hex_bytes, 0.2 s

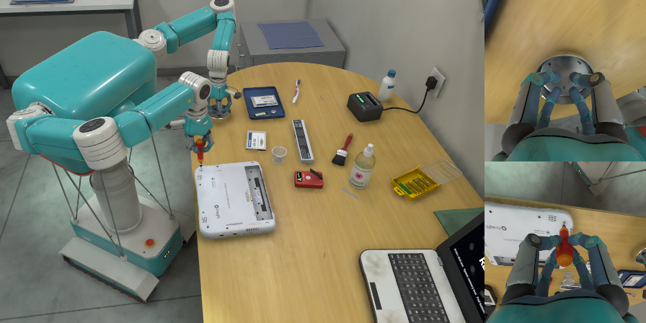R -106 791 878, 1 100 2, 49 -3 87, 17, tips 0 -16 121, 14 0 122, 0 14 122, -16 0 122. L -64 899 1207, 0 100 0, 16 0 -99, 22, tips 0 18 123, 18 0 123, 0 -18 123, -18 0 123. Base. Camera 1674, 2 69 72, 100 -3 0

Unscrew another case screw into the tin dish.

7FD80980F7FE7DDD3AFC2800800800800800800800800800800800800800800800800800800D37800800800800800800800800800800800800800800800
